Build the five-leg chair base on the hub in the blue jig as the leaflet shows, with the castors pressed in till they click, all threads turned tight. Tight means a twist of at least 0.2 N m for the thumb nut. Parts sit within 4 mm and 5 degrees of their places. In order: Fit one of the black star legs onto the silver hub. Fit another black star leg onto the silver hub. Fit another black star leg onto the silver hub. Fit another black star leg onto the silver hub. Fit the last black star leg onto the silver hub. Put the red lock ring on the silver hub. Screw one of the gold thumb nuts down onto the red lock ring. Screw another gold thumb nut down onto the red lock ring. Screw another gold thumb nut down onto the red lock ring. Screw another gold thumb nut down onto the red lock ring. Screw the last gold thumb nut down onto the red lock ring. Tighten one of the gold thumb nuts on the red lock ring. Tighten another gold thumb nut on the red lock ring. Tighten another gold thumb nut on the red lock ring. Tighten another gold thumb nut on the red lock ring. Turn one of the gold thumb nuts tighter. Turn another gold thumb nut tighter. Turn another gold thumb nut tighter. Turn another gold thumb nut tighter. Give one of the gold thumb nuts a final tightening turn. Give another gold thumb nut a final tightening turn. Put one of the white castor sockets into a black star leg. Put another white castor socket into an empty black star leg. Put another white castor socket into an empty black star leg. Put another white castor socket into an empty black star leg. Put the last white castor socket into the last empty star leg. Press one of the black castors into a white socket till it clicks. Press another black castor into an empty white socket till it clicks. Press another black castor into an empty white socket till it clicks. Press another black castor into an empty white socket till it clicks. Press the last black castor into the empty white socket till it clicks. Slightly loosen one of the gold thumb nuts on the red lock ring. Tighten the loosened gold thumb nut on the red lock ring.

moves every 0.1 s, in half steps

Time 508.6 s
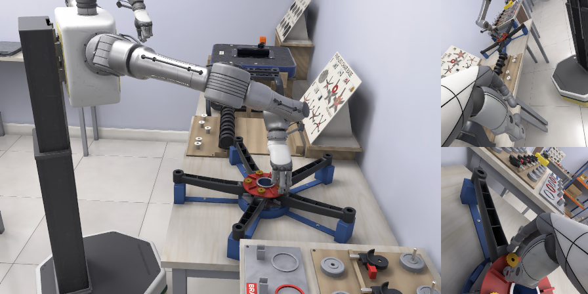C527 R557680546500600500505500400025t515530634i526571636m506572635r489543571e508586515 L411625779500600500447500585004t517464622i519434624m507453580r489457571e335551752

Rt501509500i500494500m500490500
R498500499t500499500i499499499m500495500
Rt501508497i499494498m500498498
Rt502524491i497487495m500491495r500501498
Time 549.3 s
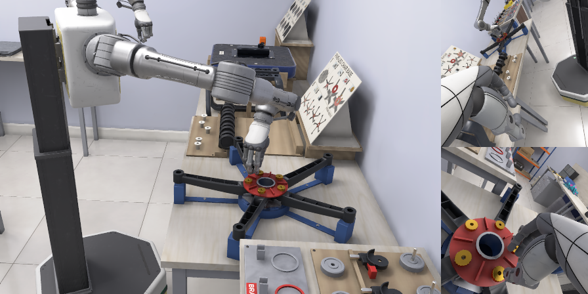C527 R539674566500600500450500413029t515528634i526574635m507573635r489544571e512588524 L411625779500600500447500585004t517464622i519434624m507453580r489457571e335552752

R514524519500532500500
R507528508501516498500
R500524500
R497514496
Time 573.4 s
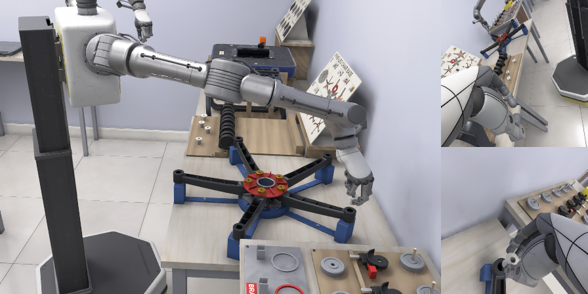C527 R602663509502598517540515409018t516534634i526567635m507569635r489547560e507583514 L411625779500600500447500585004t517464622i519434624m507453580r489457571e335551752

Rt500523492
Rt500523492
Rt500523492
Rt500523492
Rt500523492
R497500501t500523492
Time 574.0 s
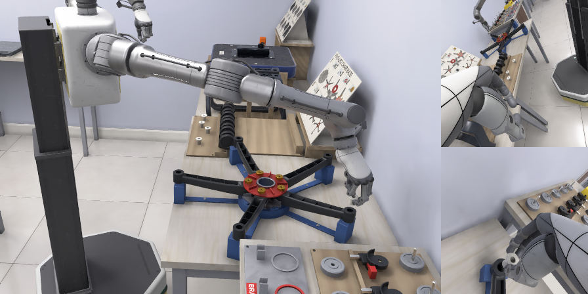C527 R602663509503599517540515409018t516534634i526567635m507569635r489547560e507583514 L411625779500600500447500585004t517464622i519434624m507453580r489457571e335551752

Rt500523492
Rt500523492
Rt500523492
Rt500523492
R497502501t500523492
R497510505t500523492m499486494
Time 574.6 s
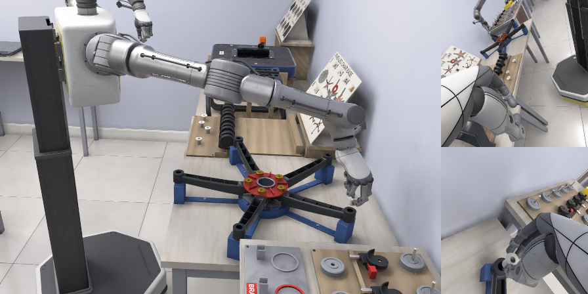C527 R602664509503599517540515409018t516534634i526567635m507569635r489547560e507583514 L411625779500600500447500585004t517464622i519434624m507453580r489457571e335551752

R499516506t500523492
R500518504t500523492
R498516504t500523492
R497512501t500523492
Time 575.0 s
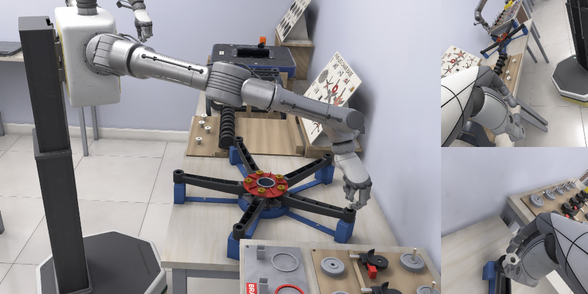C527 R602667510503599517540515409018t516534634i526567635m506569635r489547560e508585515 L411625779500600500447500585004t517464622i519434624m507453580r489457571e335551752

R496506498t500523492
R497502496t500523492
R497502496t500523492
R497500496t500523492i498489496
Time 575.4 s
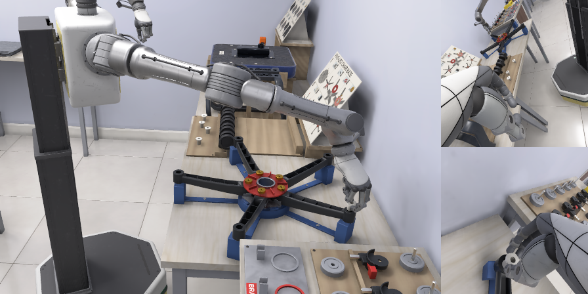C527 R602669510503599517540515409018t516534634i526567635m506569635r489547560e508586516 L411625779500600500447500585004t517464622i519434624m507453580r489457571e335551752

R497500496t500523492
R497500494t500523492
Rt500523492
R497502496t500523492
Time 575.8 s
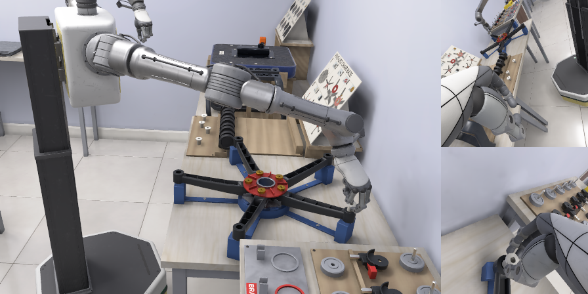C527 R602669509503599517540515409018t516533634i526566635m506569635r489547560e508586515 L411625779500600500447500585004t517464622i519434624m507453580r489457571e335551752

Rt499523492
Rt499523492
Rt499523492
Rt499523492
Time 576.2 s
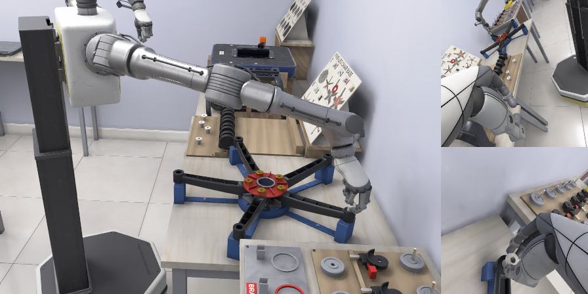C527 R602669509503599517540515409018t516533634i526566635m506568635r489547560e508587515 L411625779500600500447500585004t517464622i519434624m507453580r489457571e335551752

Rt499523492
R496500503497500501500t499523492
R497502505489500503500t499523492
R501506507483500502500t499523492
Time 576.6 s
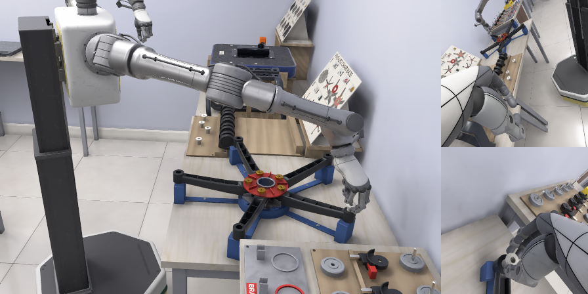C527 R602670509502599512540510409018t516533634i526566635m506568635r489547560e509587517 L411625779500600500447500585004t517464622i519434624m507453580r489457571e335551752

R500506509483500502500t499523492
R498506508485500503500t499523492
R499506506486500504500t499523492
R498506504490500501500t499523492
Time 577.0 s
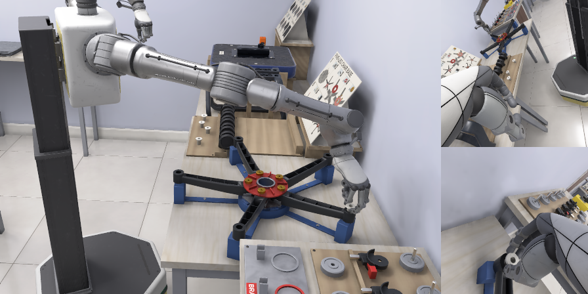C527 R602672510500600501539501408018t516533634i526566635m506568635r489547560e511587522 L411625779500600500447500585004t517464622i519434624m507453580r489457571e335551752

R499504502t499523492
R497502501t499523492
Rt499523492
Rt499523492
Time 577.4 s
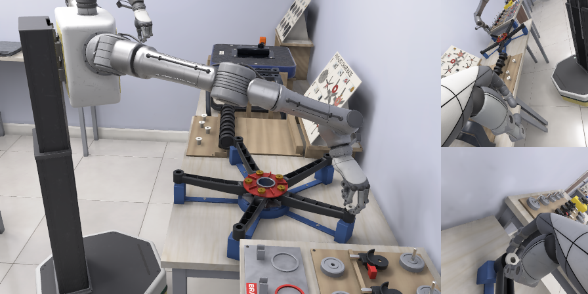C527 R602673510500600500540500408018t516533634i526566635m506568635r489547560e512588523 L411625779500600500447500585004t517464622i519434624m507453580r489457571e335551752

Rt498523492
Rt498523492
Rt499512497i499495499m500493498
R498496499t500501500i500499500m500499500
Rt500499500i500501500m500501500
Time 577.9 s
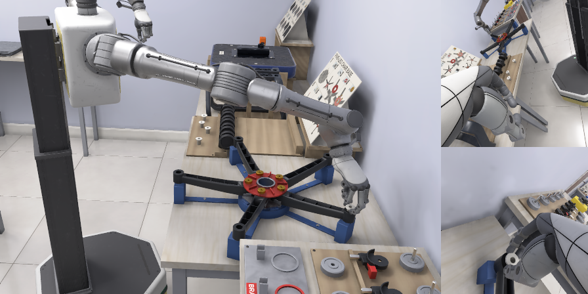C527 R602672510500600500540500408020t516532634i526567635m506569636r489547560e512588523 L411625779500600500447500585004t517464622i519434624m507453580r489457571e335551752

hold
Rt500500499i500501499m500501499
R498496499i500501500m500501500
Rt499496500i500505500m500505500
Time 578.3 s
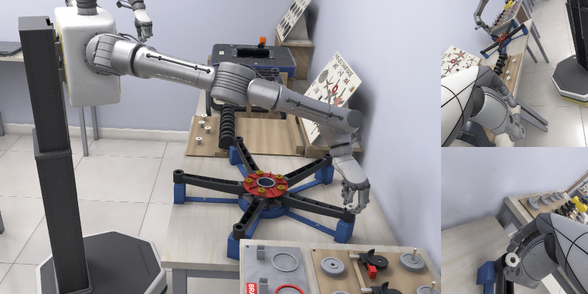C527 R603672510500600500540500408023t515531634i526569635m506571635r489547560e512588523 L411625779500600500447500585004t517464622i519434624m507453580r489457571e335551752

Rt499492500i500509500m500507500r500498505
R493488505500498500500t499493500r500497507
R488472514500496500500t499496500i500505500r500498508
R475468537500490500500r500499506
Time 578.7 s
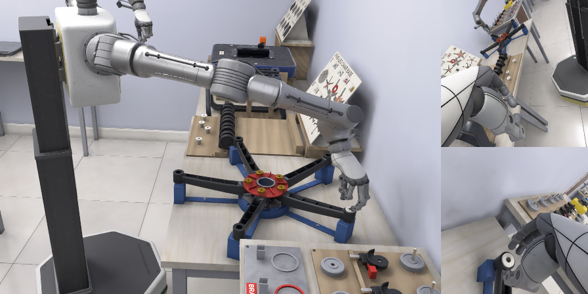C527 R601669513500600500542500409038t514523634i526577635m506578635r489544568e511585521 L411625779500600500447500585004t517464622i519434624m507453580r489457571e335551752

R458480564500480500500
R447492585500474500500r500500502
R442498593502472501500r500500501
R441500595501472503500
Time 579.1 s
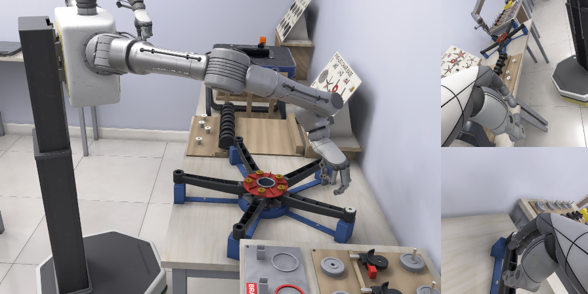C527 R590667531501600500558499419038t514523634i526578635m506578635r489544571e507576514 L411625779500600500447500585004t517464622i519434624m507453580r489457571e335551752

R440500597501472503500
R441500595501472503500
R440500597501472503500
R440500597501472503500
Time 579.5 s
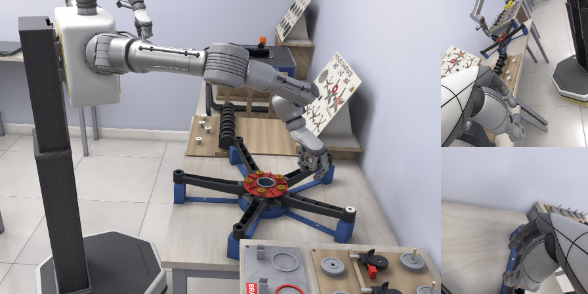C527 R579667549500600500572499430038t514523634i526578635m506578635r489544571e506573514 L411625779500600500447500585004t517464622i519434624m507453580r489457571e335551752

R441500595502472501500
R441500595502472501500e515492527
R441498595501472503500e518494533
R441498595499472502500
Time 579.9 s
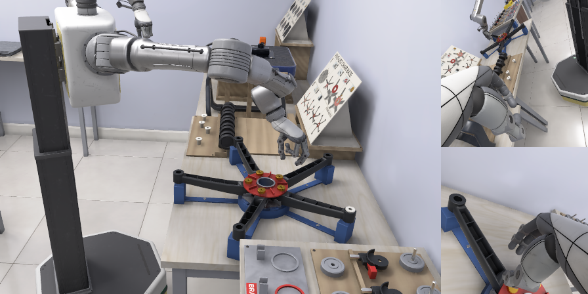C527 R565667572500600500586500449038t514523634i526578635m506578635r489544571e509571518 L411625779500600500447500585004t517464622i519434624m507453580r489457571e335551752

R441500595500470500500
R442500593502472501500
R442498593501472503500
R442498593502472501500
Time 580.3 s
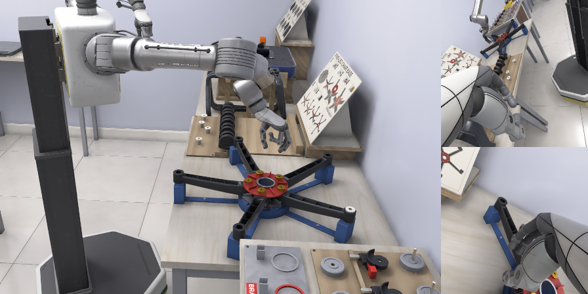C527 R552667593500600500595500469038t514523634i526578635m506578635r489544571e513572526 L411625779500600500447500585004t517464622i519434624m507453580r489457571e335551752

R442500593502472501500
R442500593500472500500
R442500593500472500500e523506570
R442500593502472501500
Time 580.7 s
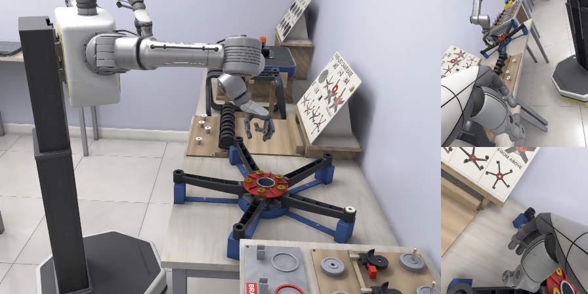C527 R540667614500600500599500489038t514523634i526578635m506578635r489544571e518574539 L411625779500600500447500585004t517464622i519434624m507453580r489457571e335551752

R442498593502472501500
R439498590500472500500
R436498588500472500500
R430500585502472501500
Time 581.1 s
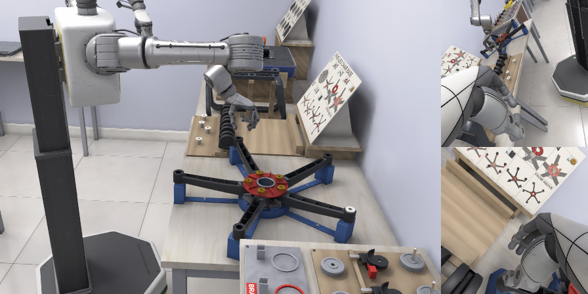C527 R529667631500600499600500507038t514523634i526578635m506578635r489544571e521576555 L411625779500600500447500585004t517464622i519434624m507453580r489457571e335551752

R423500578502472501500
R413498566502472501500
R406498558500472500500
R402498549500474500500
